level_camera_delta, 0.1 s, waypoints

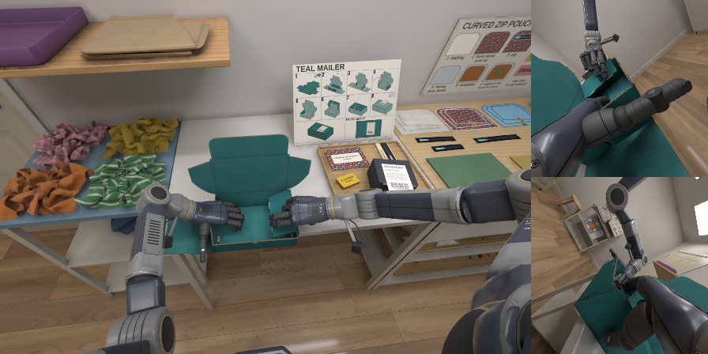R 57 620 376, -50 78 37, -86 -41 -30, 66, tips 15 6 124, 23 90 125, 6 84 125, -10 41 61, -22 40 55. L -124 678 372, 23 97 7, -97 24 -10, 53, tips 123 -15 39, 23 -81 105, 5 -84 108, -13 -78 106, -32 -69 91. Base. Head -7 49. Camera 1489, 0 75 66, 100 0 0

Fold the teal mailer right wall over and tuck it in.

R500501500500500500497t500505501i500499500m500499500r500500504l500499504 L500502499499500500499t500500500i500500500m500500501r500499500l500499500 B500500500 E501500
